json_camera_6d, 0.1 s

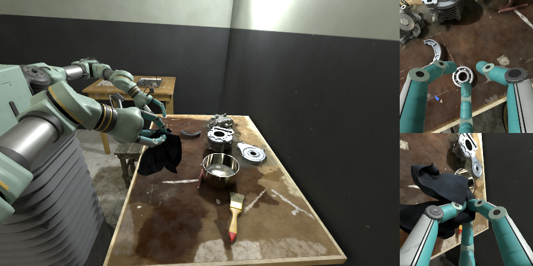R -116 3 524, 56 21 80, 83 -11 -55, 2, tips 0 -8 148, 7 6 149, -8 7 148. L -199 -74 903, 66 71 23, 2 28 -96, 35, tips 0 26 147, 22 -13 147, -22 -13 147. Camera 556, 5 -86 -51
{"right": {"position": [-0.116, 0.003, 0.524], "rotation": [0.033, -0.971, 0.236, 0.826, -0.106, -0.553], "gripper": 0.002, "thumb": [0.000, -0.008, 0.148], "index": [0.007, 0.006, 0.149], "middle": [-0.008, 0.007, 0.148]}, "left": {"position": [-0.199, -0.074, 0.903], "rotation": [0.749, -0.641, -0.168, 0.025, 0.280, -0.960], "gripper": 0.035, "thumb": [0.000, 0.026, 0.147], "index": [0.022, -0.013, 0.147], "middle": [-0.022, -0.013, 0.147]}}

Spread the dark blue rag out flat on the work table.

{"right": {"position": [-0.116, 0.003, 0.524], "rotation": [0.033, -0.971, 0.235, 0.826, -0.106, -0.553], "gripper": 0.028, "thumb": [0.000, 0.017, 0.132], "index": [-0.022, -0.013, 0.124], "middle": [0.021, -0.012, 0.124]}, "left": {"position": [-0.199, -0.074, 0.903], "rotation": [0.749, -0.641, -0.168, 0.025, 0.280, -0.960], "gripper": 0.035, "thumb": [0.000, 0.026, 0.147], "index": [0.022, -0.013, 0.147], "middle": [-0.022, -0.013, 0.147]}}
